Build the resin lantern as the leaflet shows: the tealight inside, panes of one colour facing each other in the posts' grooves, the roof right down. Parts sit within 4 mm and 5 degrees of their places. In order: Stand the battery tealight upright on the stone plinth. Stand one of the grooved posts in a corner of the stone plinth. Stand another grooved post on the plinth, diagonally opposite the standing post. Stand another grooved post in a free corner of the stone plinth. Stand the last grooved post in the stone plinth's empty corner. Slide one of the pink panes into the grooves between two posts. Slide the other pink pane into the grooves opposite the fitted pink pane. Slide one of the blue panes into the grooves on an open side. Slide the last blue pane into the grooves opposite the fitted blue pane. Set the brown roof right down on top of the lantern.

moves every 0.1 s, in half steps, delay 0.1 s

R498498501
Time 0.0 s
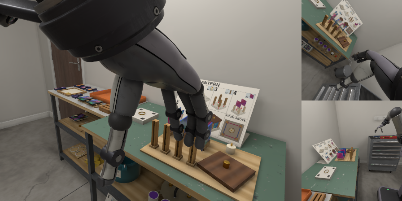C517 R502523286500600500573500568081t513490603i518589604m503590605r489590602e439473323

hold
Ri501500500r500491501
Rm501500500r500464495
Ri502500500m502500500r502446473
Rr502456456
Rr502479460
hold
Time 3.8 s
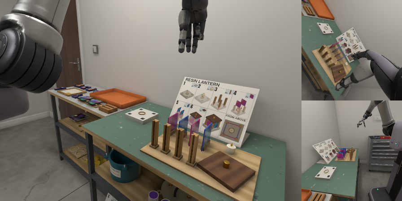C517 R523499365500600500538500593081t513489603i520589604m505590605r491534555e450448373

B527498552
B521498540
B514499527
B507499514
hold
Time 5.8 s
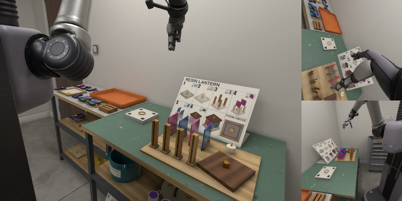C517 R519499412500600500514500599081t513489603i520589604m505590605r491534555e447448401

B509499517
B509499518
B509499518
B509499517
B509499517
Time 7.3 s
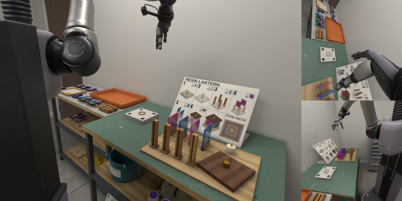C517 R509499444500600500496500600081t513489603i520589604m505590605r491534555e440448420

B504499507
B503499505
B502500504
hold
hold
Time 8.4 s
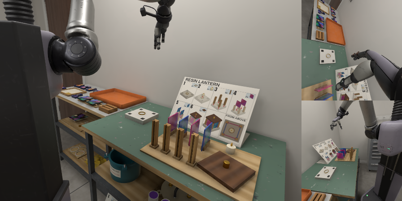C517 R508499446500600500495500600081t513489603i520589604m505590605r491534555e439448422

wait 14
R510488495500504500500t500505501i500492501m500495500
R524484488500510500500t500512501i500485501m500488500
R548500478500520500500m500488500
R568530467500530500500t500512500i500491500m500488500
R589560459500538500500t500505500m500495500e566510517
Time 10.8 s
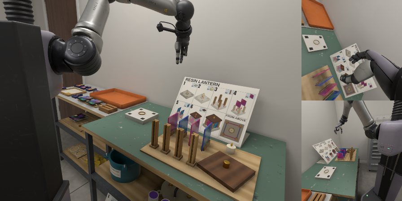C517 R537516434499600500535500594049t513510605i520570606m505572605r491534555e465452425

R615598446501550498500m500501500e607548497
R615598448501550498500m500502500r500500501e606556493
R615598448501550498500e603562488
R615598448499550498500e601572483
R614602450501548498500e596578478
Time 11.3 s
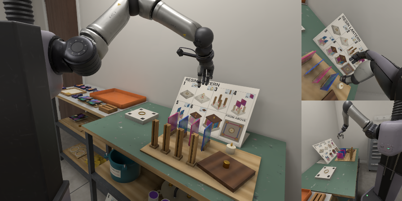C517 R562538422499600500567500575052t513507605i520571606m505572605r491534556e487464423

R609606452501546498500e593588473
R603614455501544498500
R593620458501540498500
R578626466501534496500
R564628473501528496500
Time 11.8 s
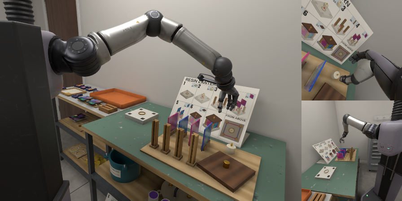C517 R585563411499600500587501549052t513507605i520571606m505572605r491534556e506484415

R545620482501520498500
R529604487501514498500
R514578494
R505556497
R500532500
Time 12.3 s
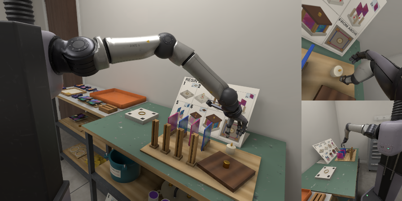C517 R593587407499600501592500538052t513507605i520571606m505572605r491534556e513499406

hold
hold
hold
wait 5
R495496503
R493496502
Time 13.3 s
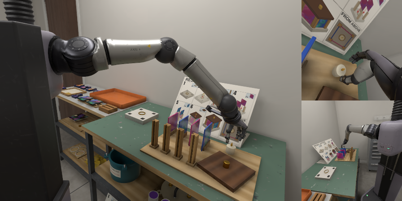C517 R593589407500600501592500538052t513507605i520571606m505572605r491534556e514501405

hold
hold
hold
R498510501
R497522503498500499500
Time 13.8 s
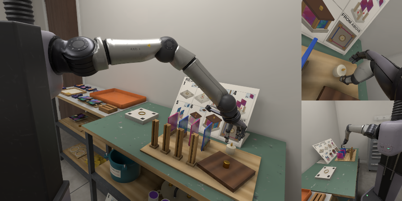C517 R593590408500600500592500538052t513507605i520571606m505572605r491534556e513500405

R497534503
R498538501
R498540499
R498536499
R498524501
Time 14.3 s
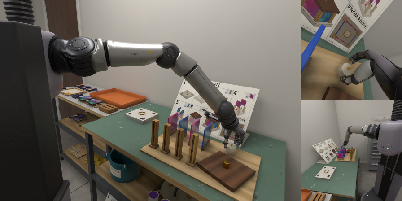C517 R593598408500600500592500538052t513507605i520571606m505572605r491534556e515506401

R496510501
hold
hold
hold
Rt501507500i498494500m498494500
Rt501512500i499495500m498496501
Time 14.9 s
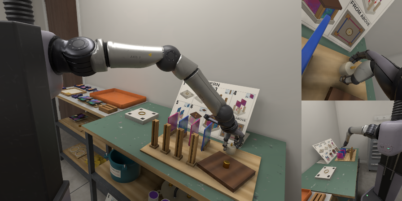C517 R593599408500600500592500538052t513507605i520571606m505572605r491534556e515507399

Rt501512500m498496501
Rt501511500i500496501m499496501
Rt501509500m500495500
Rt501508500i500496500m500495500
Rt501512498i499494499m500494499
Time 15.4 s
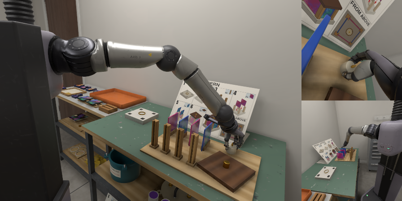C517 R593599408500600500592500538033t514520605i519565606m503566607r491534556e515507400

Rt501514497i499493499
Rt501514498
Rt500514498
hold
Rt499512498
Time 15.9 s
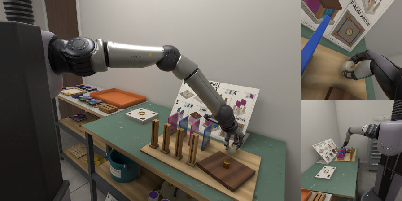C517 R593599408500600500592500538031t514521606i518565606m502565607r491534556e515507400

hold
hold
R498492499
R498486499
R498480501
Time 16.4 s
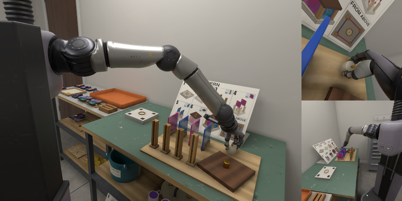C517 R593599408500600500592500538032t514521606i518565606m502565607r491534556e515507400

R496478501
R496482501
hold
hold
hold
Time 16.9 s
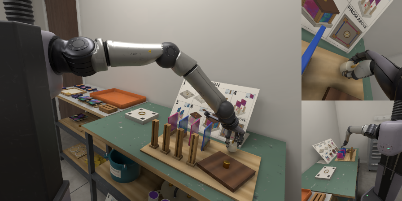C517 R593596408500600500592500538032t514521606i518565606m502565607r491534556e515505402

R496478501
R495456503500498500500
R490428507500496500500
R480408513500492500500
R463390529500486500500
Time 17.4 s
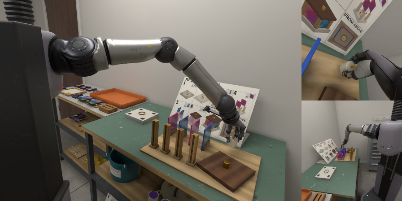C517 R592586409500600500591500540032t514521606i518565606m502565607r491534556e512497408

R444382544500478500500
R421394565500468500500e441408562
R400414579499458502500e434414556
R386442592499452502500e434426550
R380464599499448502500
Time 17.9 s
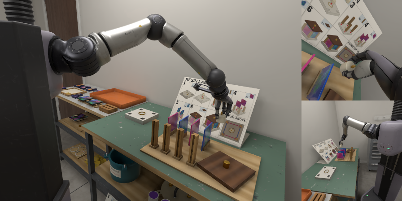C517 R575565423500600500579500561032t514521606i518565606m502565607r491534556e500478420

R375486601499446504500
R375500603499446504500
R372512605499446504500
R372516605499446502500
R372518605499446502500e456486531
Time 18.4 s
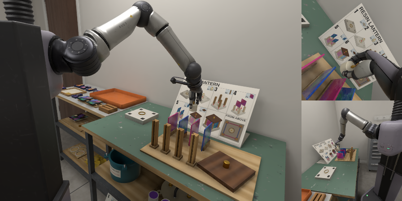C517 R549565446499600499549501587032t514521606i518565606m502565607r491534556e488468427

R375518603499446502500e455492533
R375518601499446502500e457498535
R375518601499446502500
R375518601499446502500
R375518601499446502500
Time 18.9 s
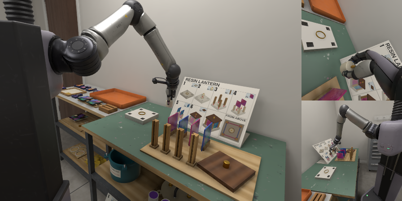C517 R523569469499600498511502599032t514521606i518565606m502565607r491534556e478467434

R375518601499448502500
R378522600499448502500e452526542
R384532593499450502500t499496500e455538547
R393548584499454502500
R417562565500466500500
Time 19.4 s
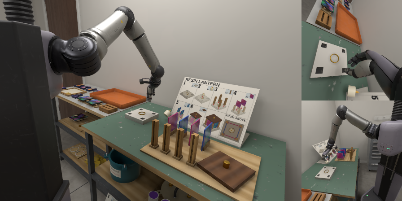C517 R498576490499600496472503596019t513528605i518559606m503560606r491534556e469474444

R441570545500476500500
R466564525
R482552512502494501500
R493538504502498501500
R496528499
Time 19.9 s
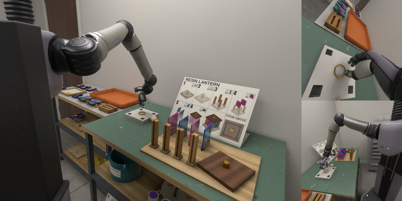C517 R490589497499600496462503592021t512526605i518559606m503560606r491534556e469484449

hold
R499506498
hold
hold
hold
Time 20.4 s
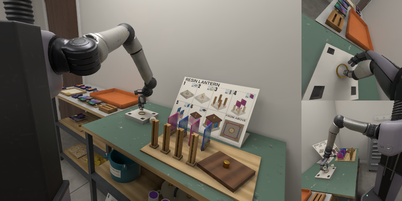C517 R490591497499600496462503592021t512526605i518559606m503560606r491534556e470486449

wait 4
R499498498
hold
hold
R501480496499504498500t500489500i502505500m503504500
R504464495499510496500t500484500i502510500m503509500e479468494
R507460490497522489500e471458492
R508470486496534484500e467460493
R513484483494546477500
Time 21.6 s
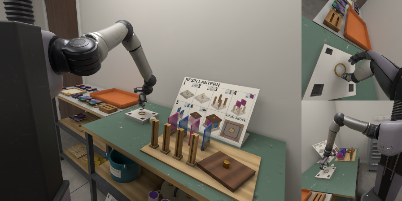C517 R491586496503600495470506595043t512512605i520568606m506568606r491534556e466480448

R518494480491554474500
R519500476487560473500
R519502476484564475500
R521502477482566474500
R523502478480566476500
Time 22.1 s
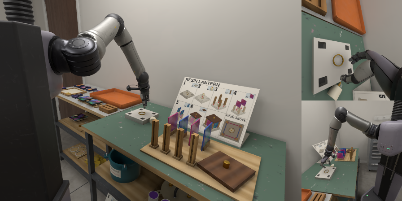C517 R496585491516597482514516598046t512510605i520568606m506569606r491534556e455477450

R525502478477566479500
R525502478476566481500e538506498
R527502479474566482500e539518503
R525504478473568484500
R525502478472568488500
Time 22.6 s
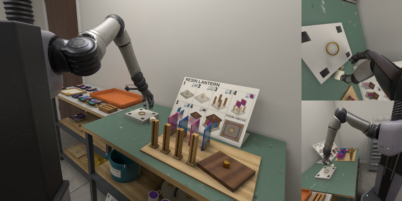C517 R502586486513588455566527571046t512510605i520568606m506569606r491534556e461480450

R526502476472570490500
R528504477471568494500
R526506476472564496500
R523512479476556497500e544574504
R520520483480548498500e546578499
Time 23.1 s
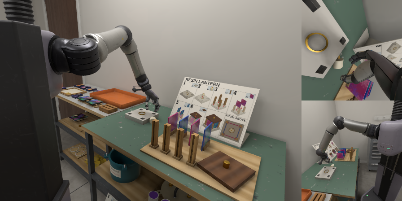C517 R506587481492577437590533529046t512510605i520568606m506569606r491534556e470493452

R515530485485534500500
R509534490492522500500
R504526493
hold
R499502498
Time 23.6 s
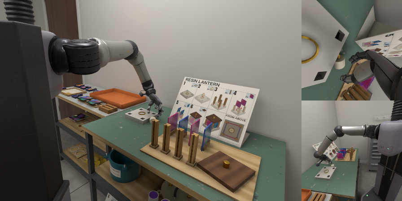C517 R509593479479572434594534507046t512510605i520568606m506569606r491534556e474504451

R498498499500500500500
hold
hold
hold
R501512498
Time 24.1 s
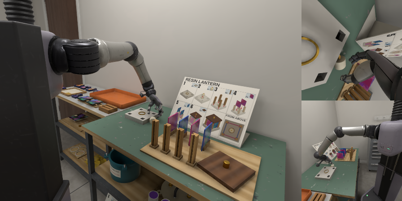C517 R509593479478572434594534506046t512510605i520568606m506569606r491534556e474505451

R502524501500502500500
R502532499
R501532498
R499528498
R498522499e503528497
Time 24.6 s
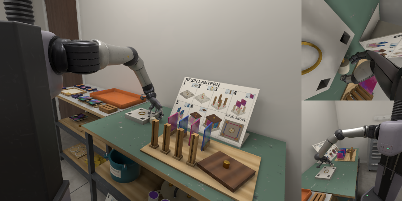C517 R509600479478572434594534505046t512510605i520568606m506569606r491534556e474512451

R498514499e506518495
hold
hold
hold
hold
Rt502512500i498495500m497495500
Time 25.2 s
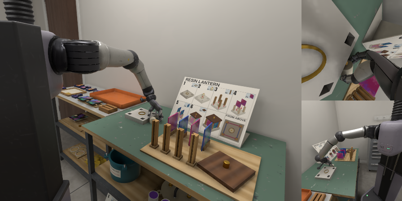C517 R509602479478572434594534506046t512510605i520568606m506569606r491534556e475514451

Ri499496501m497496501
Rt502512500m498496501
Rt501510499i500496500m500495500
Rt502514498i499494500m500494500
Rt501514498m500494499
